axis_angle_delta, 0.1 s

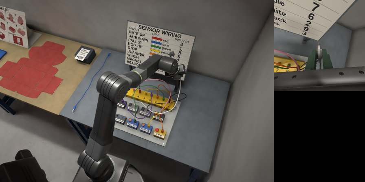R 686 -272 1059, 44 -23 -87, 28 -88 38, 14. Base. Camera -119 -367 2116, 49 24 -84, 34 -94 -6

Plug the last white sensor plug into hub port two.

position: -0.1 6.5 1.0; rotation: -0.56 0.38 0.74 15.7; gripper: 0.0
base: 0.0 0.0 0.0
